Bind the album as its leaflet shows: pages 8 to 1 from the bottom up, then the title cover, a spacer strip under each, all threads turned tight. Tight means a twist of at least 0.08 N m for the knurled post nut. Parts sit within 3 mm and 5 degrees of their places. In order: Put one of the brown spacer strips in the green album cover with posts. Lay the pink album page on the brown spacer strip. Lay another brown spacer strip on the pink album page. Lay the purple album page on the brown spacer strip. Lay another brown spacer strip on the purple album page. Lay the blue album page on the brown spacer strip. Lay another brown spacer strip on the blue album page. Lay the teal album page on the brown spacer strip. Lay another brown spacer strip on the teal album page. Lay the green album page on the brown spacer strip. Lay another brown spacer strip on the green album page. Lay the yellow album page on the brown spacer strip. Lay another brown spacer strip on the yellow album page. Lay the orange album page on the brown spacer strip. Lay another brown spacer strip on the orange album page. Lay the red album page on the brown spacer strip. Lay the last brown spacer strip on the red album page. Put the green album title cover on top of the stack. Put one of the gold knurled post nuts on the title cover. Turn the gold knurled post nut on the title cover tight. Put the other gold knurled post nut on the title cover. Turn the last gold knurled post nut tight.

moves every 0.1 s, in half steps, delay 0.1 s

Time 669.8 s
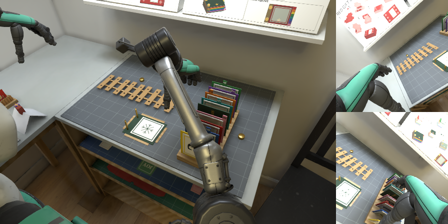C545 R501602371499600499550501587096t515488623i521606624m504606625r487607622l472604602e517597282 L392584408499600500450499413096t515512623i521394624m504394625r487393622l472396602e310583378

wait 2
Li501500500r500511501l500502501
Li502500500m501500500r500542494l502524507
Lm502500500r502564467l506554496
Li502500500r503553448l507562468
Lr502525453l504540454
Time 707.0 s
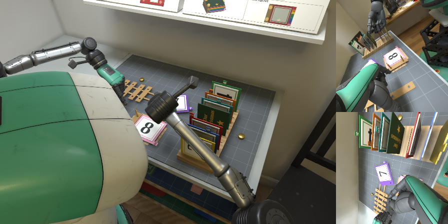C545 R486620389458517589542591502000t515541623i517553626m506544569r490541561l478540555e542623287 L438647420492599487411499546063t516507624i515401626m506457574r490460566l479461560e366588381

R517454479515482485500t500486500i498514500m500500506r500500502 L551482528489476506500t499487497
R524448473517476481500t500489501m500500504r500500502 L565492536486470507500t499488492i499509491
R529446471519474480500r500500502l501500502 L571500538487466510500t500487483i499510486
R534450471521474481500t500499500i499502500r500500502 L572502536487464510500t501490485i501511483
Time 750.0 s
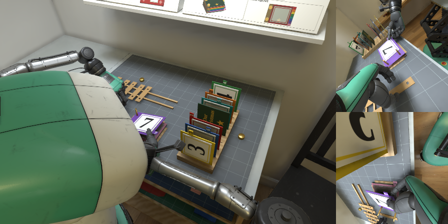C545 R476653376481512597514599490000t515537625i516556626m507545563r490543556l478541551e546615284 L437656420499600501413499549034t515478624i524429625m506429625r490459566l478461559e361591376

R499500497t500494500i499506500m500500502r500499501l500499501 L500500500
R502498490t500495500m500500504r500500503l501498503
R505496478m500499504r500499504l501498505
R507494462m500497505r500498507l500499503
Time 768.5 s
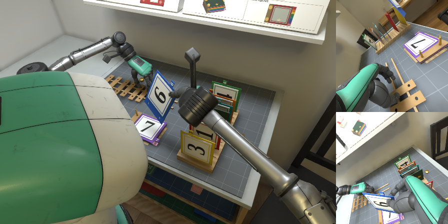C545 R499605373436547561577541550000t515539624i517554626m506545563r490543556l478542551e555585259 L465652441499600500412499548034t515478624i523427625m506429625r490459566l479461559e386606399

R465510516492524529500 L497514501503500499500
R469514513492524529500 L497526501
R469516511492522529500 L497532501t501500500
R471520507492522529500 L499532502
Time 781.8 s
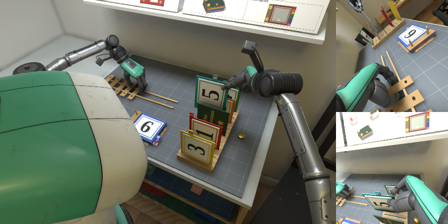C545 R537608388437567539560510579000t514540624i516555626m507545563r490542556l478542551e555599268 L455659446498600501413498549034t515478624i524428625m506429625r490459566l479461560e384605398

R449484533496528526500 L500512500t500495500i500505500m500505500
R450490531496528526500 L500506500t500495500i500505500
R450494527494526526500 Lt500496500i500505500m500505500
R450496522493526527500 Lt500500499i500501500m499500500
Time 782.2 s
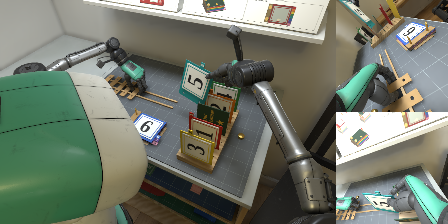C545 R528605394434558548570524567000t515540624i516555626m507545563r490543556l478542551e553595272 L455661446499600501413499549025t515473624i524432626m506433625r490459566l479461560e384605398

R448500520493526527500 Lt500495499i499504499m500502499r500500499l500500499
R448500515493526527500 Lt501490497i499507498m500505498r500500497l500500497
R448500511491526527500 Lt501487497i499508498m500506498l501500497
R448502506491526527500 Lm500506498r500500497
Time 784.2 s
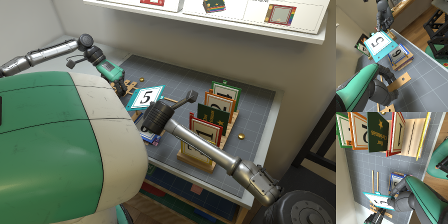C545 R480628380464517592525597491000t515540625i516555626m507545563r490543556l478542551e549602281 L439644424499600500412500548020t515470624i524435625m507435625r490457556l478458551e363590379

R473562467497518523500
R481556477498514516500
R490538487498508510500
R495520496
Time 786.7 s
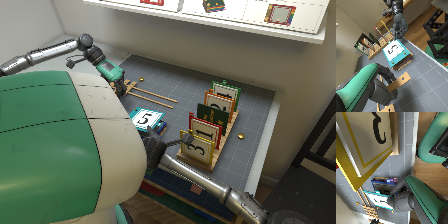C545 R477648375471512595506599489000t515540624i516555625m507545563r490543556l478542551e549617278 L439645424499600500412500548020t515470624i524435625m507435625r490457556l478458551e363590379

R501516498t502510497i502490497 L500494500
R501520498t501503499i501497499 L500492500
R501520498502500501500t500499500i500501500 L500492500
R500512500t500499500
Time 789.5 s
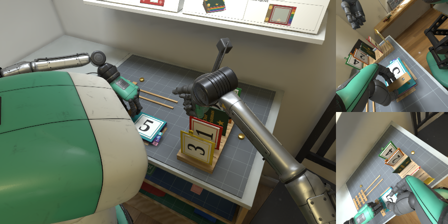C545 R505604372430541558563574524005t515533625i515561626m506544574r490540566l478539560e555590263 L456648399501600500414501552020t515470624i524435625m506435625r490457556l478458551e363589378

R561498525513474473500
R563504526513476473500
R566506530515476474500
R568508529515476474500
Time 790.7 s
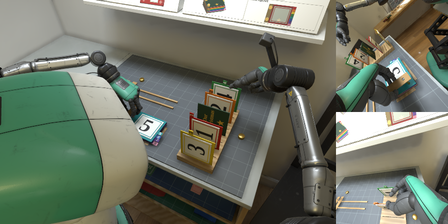C545 R550613391433566535561520577005t515533625i515561626m506544574r490540566l478539560e553602273 L456648399501600500414501551020t515470624i524435625m506435625r490457556l478458551e363589378

R562538539515478474500
R541542537514482478500
R521542533509486484500
R504530521504492491500
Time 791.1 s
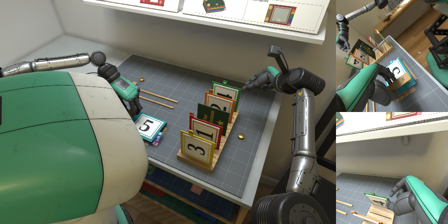C545 R561622399440573533550503586005t515533625i515561626m506544574r490540566l478539560e547604284 L456648399501600500414501551020t515470624i524435625m506435625r490457556l478458551e363589378

R496514509
L500498500
hold
hold
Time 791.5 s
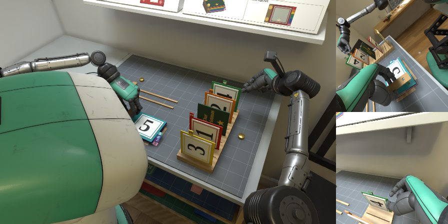C545 R561625400441574532548501588005t515533625i515561626m506544574r490540566l478539560e544606288 L456647400501600500414501552020t515470624i524435625m506435625r490457556l478458551e363589378

hold
R496502505 L500502500
R491506507 L500504500498500499500
R485512509 L500508500
R485518511 L498510499
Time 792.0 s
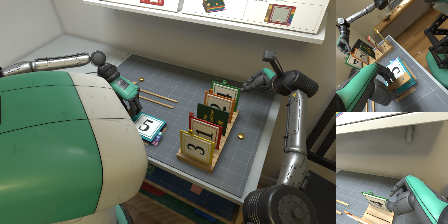C545 R560626402441574532548500588005t515533625i515561626m506544574r490540566l478539560e544606288 L456648400501600499414502552020t515470624i524435625m506435625r490457556l478458551e363589378

R483520510 L498514499
R484518506t500504500i501496500 L500516500t500492498i499504499m500504499
R490512504t500506500i501493500 L500522500t500497500i500501500m500501500
R495508502t500506500 L500526500t500501500i500499500m500499500
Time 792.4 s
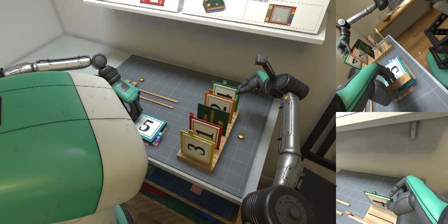C545 R557629403441574532548501588004t515533625i515560626m506544574r490540566l478539560e544608289 L456651400501600499414502552020t515470624i524435625m506435625r490457556l478458551e363589378

Rt500506499i501493499 L500518500t500501500i500498500m500499500
Rt500503499i500496499 Lt500502500i500498500m500498500
Rt500506498i501493498m500500499l500500499 Lt500502500i500497500m500498500
Rt501511496i502489496m500500497r500500497l501500497 L498496499t500503500i500496500m500496500
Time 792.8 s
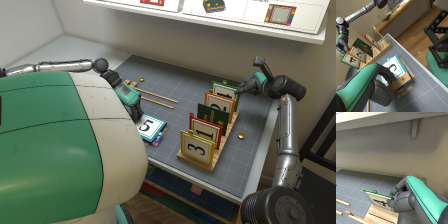C545 R556630404441574532548501588000t515538625i516555626m506544574r490540566l478539560e544609289 L456655400501600499414502551024t515472624i524432625m506433625r490457556l478458551e364589379

Rt501514495i502486494 L498484499t500504500i500497500r500502502l500501501
Rm500500497r500500497 L498470504t500504500r500502506l501502505
Rm500500497r500500497l501500497 L498448521m500499500r500500505l500501504
R500498500m500500497 L494436541t500502500m500499500r500501504l500500505
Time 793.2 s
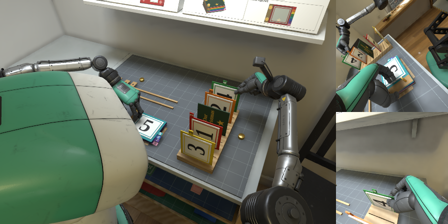C545 R556631404441574532548501588000t515539624i516554625m506544571r490540563l479539557e544609289 L455651400501600499414502552031t515475624i524429625m506430625r490459558l478459552e363589378

R500494500m500500497r500500497 L487454566501498503500i499500500r500500502l500501504
R499490502m500500497r500500497l500500498 L483482586r500500502l501501504
R499486502 L483500597r500500502
R498480499m500500497r500501497l500500498 L483506597502498501500r500500502
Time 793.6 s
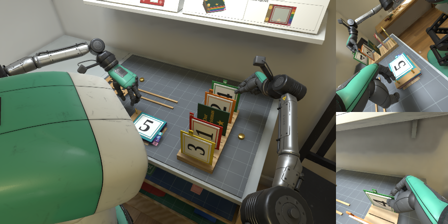C545 R557630404441574532548501587000t515539624i516554625m506544568r490540560l479539554e543608289 L453642413500600499414501551033t515477624i524429625m506429625r490459562l478461558e366591382

R499472497 L483508597r500500502l500500501
R501470498 L482508594502498501500r500500502
R500472500m500501498r500501499l500501499 L482514594501498503500
R500476500 L483520593503498503500
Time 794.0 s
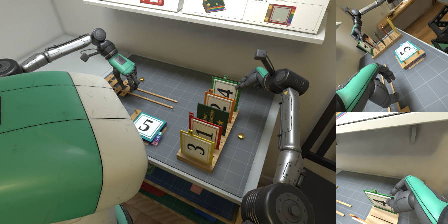C545 R556625404441574532548501587000t515539624i516554625m506544565r490541557l479539552e543606289 L449644434500600499413501550033t515477624i523429625m506429625r490459565l478461559e373596390

R498482499 L488528575
R498488499m500500499r499501499l500501499 L491532553
R498492499502500501500 L496524526
L498514510
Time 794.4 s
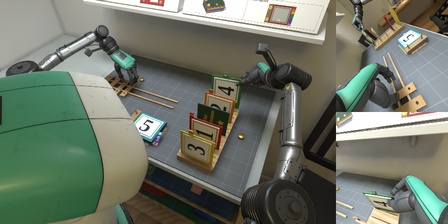C545 R556621404441574532548501587000t515539624i516554625m506545563r490541557l478541551e543603290 L446649450499600500413499549033t515477624i523429625m506429625r490459566l478461560e382603397

hold
hold
hold
L500500500
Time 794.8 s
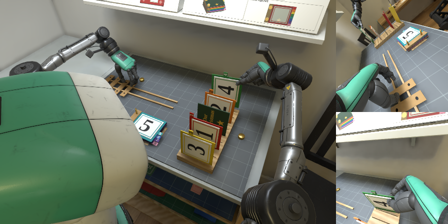C545 R556620404441574533548500587000t515539624i516554625m506545563r490542556l478541551e543604290 L446651451499600501413499549033t515477624i523429625m506429625r490459566l478461560e383603397

R500496500 L500502500500498500500
R496476500499502502500 L500512500
R486456503498504504500 L501524498
R461442510495512511500 L499532497
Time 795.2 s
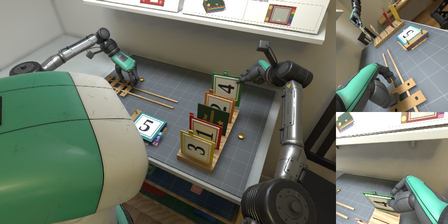C545 R556617404440573533549501587000t515539624i516554625m506545563r490542556l478541551e543603290 L446653451499600501412499548033t515477624i523429625m506429625r490459566l478461560e382603397

R437444515492520518500 L498534499
R422458520493526523500 L499528502501500498500
R420476521492528525500 L500522500t500498500i500502500m500502500
R421490517491528527500t503513495r500501500l500501500 L501514498t500496500i500504500m500505500
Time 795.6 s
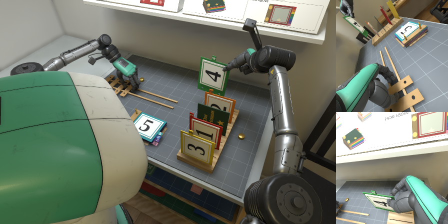C545 R542607408437567539561513578000t515539624i516554625m506545563r490542556l478541551e543597289 L446660451499600501412499548033t515477624i523429625m506429625r490459566l478461560e383604397

R423496513493526527500 L500508500i500504500
R427500509493526527500e500482496 Lt500497500i500504500m500505500
R431502504491526527500e499480497 Lt500497500i500505500m500505500
R436504497491528527500 Lt500497500m500504500
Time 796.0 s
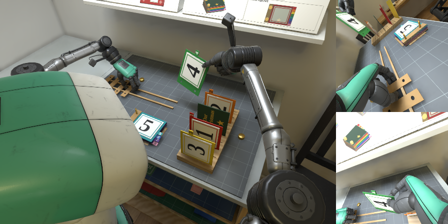C545 R524606411433556549572532562000t515539624i516554625m506545563r490543556l478542551e543593289 L447661451500600501412500548025t515473624i524433626m506434625r490459566l478461560e383604397

R438510492491528527500 Lt500497501
R442506489493526527500 Lt500497499i500503499m500502499
R443508485493526527500 L497502501t501492498i499505498m500505498r500500498l501500497
R447512482493526527500 L497498501t501489496i499505498m500507497r500500497
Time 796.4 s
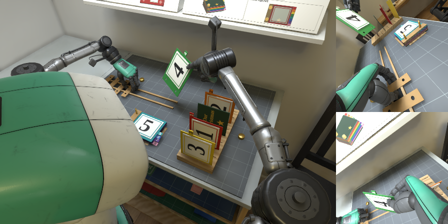C545 R513608409434547559575547547000t515539624i516554625m506545563r490543556l478542551e543592288 L446661451500600501412500548021t515471624i524435625m506435626r490459566l478461560e383604397

R451514477492526529500 L498488499
R452516474492526529500 L497468492t501489497i500505499m499507497r500500497l501500497
R454518470493524527500 L495450481t500494499i500504500m499505499r500500497
R455520468493524527500 L488442456
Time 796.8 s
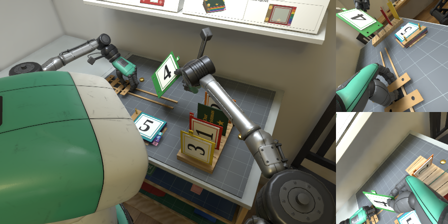C545 R502611404438536570570566527000t515539624i516554625m506545563r490543556l478542551e545591286 L446655450500600501412499548020t515471624i524435625m506436625r490460561l479461555e380602396

R456522464492524529500 L481446431r500500497l500500498
R457524463494524530500 L476458416t501491498l500500498
R460526462494524530500 L476470412498502499500t501490498m500505498r500499497l500500498e445460445
R462530460494524530500 L479480422t501489497l500499498
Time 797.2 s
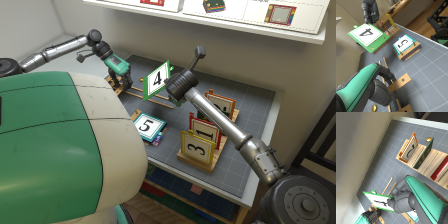C545 R494616398444528578560579514000t515539624i516554625m506545563r490543556l478542551e546592284 L442647436499600501412499548020t515471624i524436626m506437626r491460559l479461553e372594389

R462532460494524530500 L483488437t501488497i499506498m500507497
R465534459494522530500 L489496459t500491498i500504499m500505498r499499499
R466534456493522532500 L495496481t500493499i500503499l500499500
R466536456493522532500 L499498493m500504499r499499500
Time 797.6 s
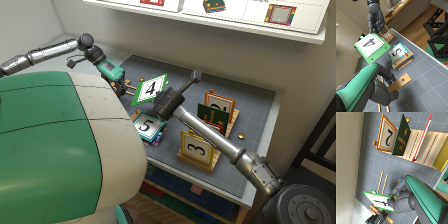C545 R487622389453521586543590501000t515539624i516554625m506545563r490543556l478542551e548596282 L439645424500600501413499549020t515471624i524436625m506437625r490459557l479460552e364589379

R466540456494524530500 Lt500493499
R466544456494524530500 Lt500494498m500503499l500500501
R466548458494522530500 Lt500495499i500502500r500500501
R472554464496518524500e502538494 Lr500500502l500500502
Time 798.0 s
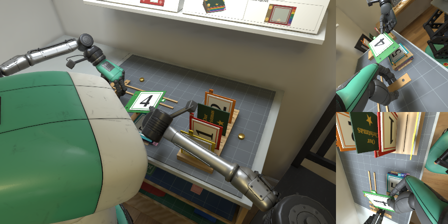C545 R479632379466515593518598490000t515539624i516554625m506545563r490543556l478542551e549606281 L439644424500600500413500549021t515472624i524436625m507437626r490458557l478459552e364589379

R478552474497514518500
R489536485 Lr500500502l501501502
R496518494 Li499501499
R500506500500500500500 Lt500496499m500502499r500501501
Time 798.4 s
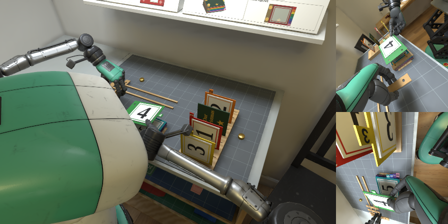C545 R476640375471514595509599488000t515539624i516554625m506545563r490543556l478542551e549611280 L439644424500600500413500549021t515472625i524436626m507437626r490458560l479460555e364589379

R500502500 Lr500501502l500500501
hold
Lt501494498i500502500m500503499r500500501
Lt501492498i500503500m500504499r500499499l501500499
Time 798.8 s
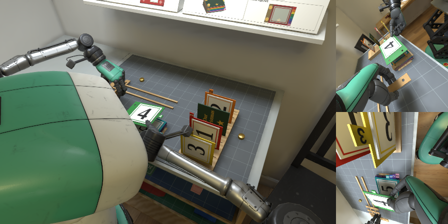C545 R476641375471514595509599488000t515539624i516554625m506545563r490543556l478542551e549612280 L439644424500600500413500549021t515472625i523436625m507436625r490459562l478460555e364589379

Lt501491498r500499498l501499498
R500500500 Lt500491498i500504499m499505498r500500497
R500506500499500497500 Lr500499497l500499498
R500514500499498497500 Lt500493498
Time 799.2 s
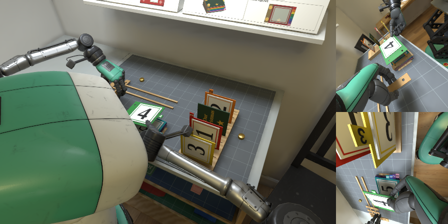C545 R476641375471514595509599488000t515539624i516554625m506545563r490543556l478542551e549612280 L439644424500600500413500549020t515471624i524436626m506436626r490459559l479459554e364589379

R500516500 Lt500494499i499503499
R501514498 Lm500504499
R501512498 Lt500493498
R500512500
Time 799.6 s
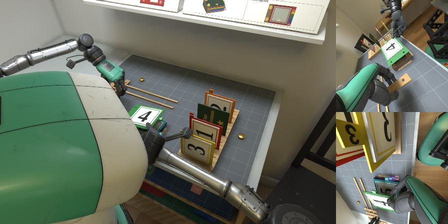C545 R476644375471515594510599488000t515539624i516554625m506545563r490543556l478542551e549613280 L439644424500600500413500549020t515472624i523436625m506437626r490458558l478459553e364589379

R500518500
R498520499 Lr500500501
R499514497 Lt501492498
Lt501491498m500505498r500500499
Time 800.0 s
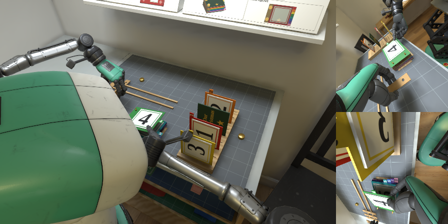C545 R476648375471515594510599488000t515539624i516554625m506545563r490543556l478542551e549615280 L439644424500600500413500549020t515471624i523436625m506437626r490458558l478459553e364589379

Li500504499l500500499
hold
R502502501t502510497i502490497 Lt500491498r500499499
R502512501502500501500t501503499i501497499 L500496500
R500522500t500499500i500501500 L500494500
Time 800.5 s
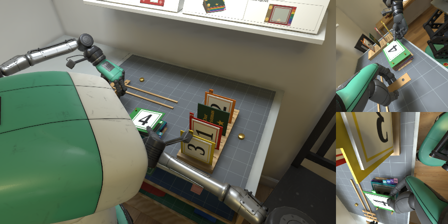C545 R476648375471515594510599488000t515539624i516554626m506545563r490543556l478542551e549616279 L439644424500600500413500549020t515471624i524436625m506437626r490458557l478459552e364589379

R501518498501500503500t500499500 L500492500
Rt500498500i499502500 L498492499
Rt500498500i499502500
Rt500494500i499506500m500500502r500499501l500499501 Lt500492498i499503499
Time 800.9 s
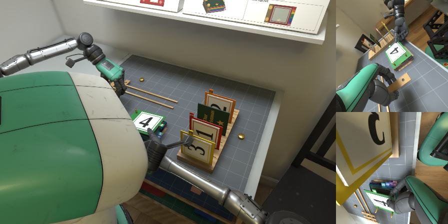C545 R477652375470513595509599489000t515537624i516556626m506545563r490543556l478542551e549618278 L439643424500600500413500549020t515471624i524436625m506437626r490457557l478459552e363589378

R501498492t500495500m500501504r500497503l500500503 Lr500501500
R506496481m500500505r500498506l500499504
R512494462m500498507r500499504l501498506
R516486450501498498500t500501500i500499500r500500503l501498503e522484457 L503498497
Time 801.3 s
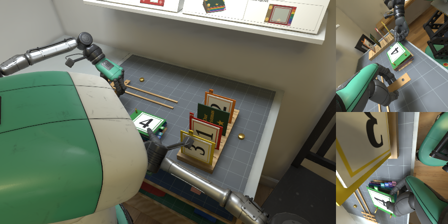C545 R477651372470514595509599489007t515532624i515562626m506545567r490540560l478541554e550618275 L438643424500600500413500549020t515471624i523436625m506437626r490458557l478459552e363589378

R521464450500492496500r500500502l501499502e526460454 L507498488t500491498
R523440460498484490500m500500502r500500502l500500502 L514496478500502500500r499499500
R529432467496474483500m500500502r500500502 L525496461
R531434472497468481500m500500502r500500502 L537496448r500499499
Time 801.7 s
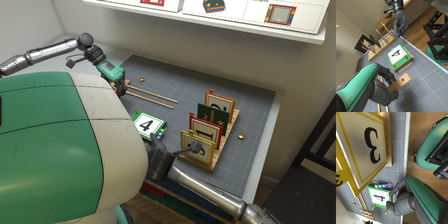C545 R482642362464516592515598489005t515533624i515561626m506543572r490540563l478540558e556607265 L441643421500600500413500549020t515471624i523436625m506437626r490457557l478459552e363588377

R532442474497466481500m500500502r500500502l501500501 L541498439499502497500
R532446476497466481500r500500502 L541500439
R531450478498466480500 L541504439501502498500
R530452480498466480500l500499501 L539510443500502500500
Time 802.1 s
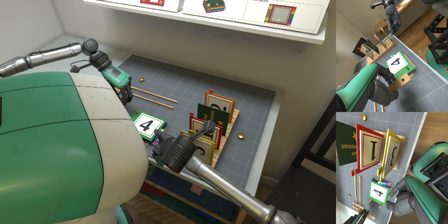C545 R488631356445524580531595492005t515533624i515561626m507543574r490540565l479540559e558598254 L449643408501600500414500550020t515471624i523436625m506437626r490457556l478459552e362587376

R530456480498466478500 L530518454498502499500
R532460481499466476500 L522522468
R531464483501468477500 L511518483
R533464483504470476500 L505510493
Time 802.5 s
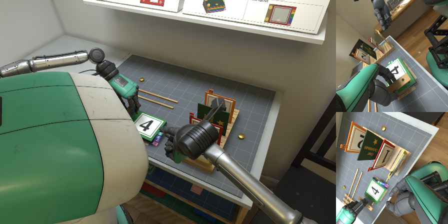C545 R494622351432535564547588501005t515533624i515561626m507543574r490540566l478539560e558594248 L456647399501600500414501551020t515471624i523436625m506437626r490457556l478459552e363588377

R534468482504470474500 L501504498
R534472482505472472500
R533474483507472473500
R532478485509472473500
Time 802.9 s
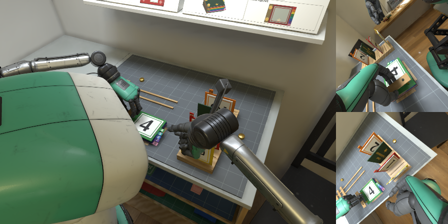C545 R500617347428545552559579514005t515533624i515561626m507543574r490540566l478539560e558593245 L456647399501600500414501551020t515471624i523436625m506437626r490457556l478459552e363588377

R532482485512474472500
R534484486512476472500e498496473
R532486490513474473500e497496475
R534490492513474473500
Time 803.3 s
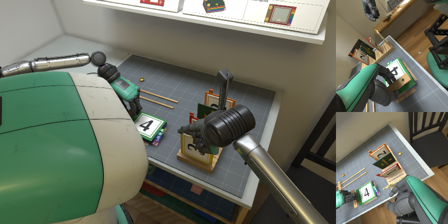C545 R507613344429556542569565532005t515533624i515561626m507543574r490540566l478539560e557592240 L456647399501600500414501551020t515471624i523436625m506437626r490457556l478459552e363588377

R534494492513474473500
R535494495513474473500
R535498495514474476500
R532502496514474476500
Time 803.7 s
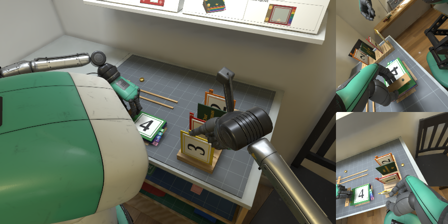C545 R515612342433566534572546552005t515533624i515561626m507543574r490540566l478539560e557593235 L456647399501600500414501551020t515471624i523436625m506437626r490457556l478459552e363588377

R531502498515474474500
R532504500515474474500
R532508500514474476500
R530512502514474476500
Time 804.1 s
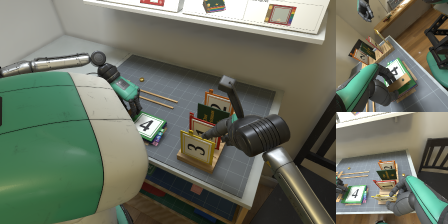C545 R522613342440574530567527569005t515533624i515561626m507543574r490540566l478539560e557596231 L456647399501600500414501551020t515471624i523436625m506437626r490457556l478459552e363588377

R527516503516474476500
R522522505516474476500
R511532509513480479500
R500536511509486484500
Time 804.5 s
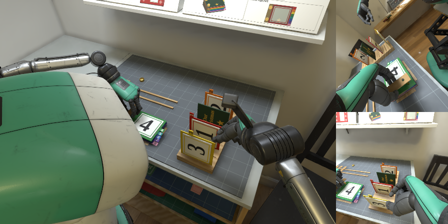C545 R529617342449582527553505585005t515533624i515561626m507543574r490540566l478539560e556601228 L456647399501600500414501551020t515471624i523436625m506437626r490457556l478459552e363588377

R494528508506492492500e499508502
R494516504
R497506501500500500500
hold
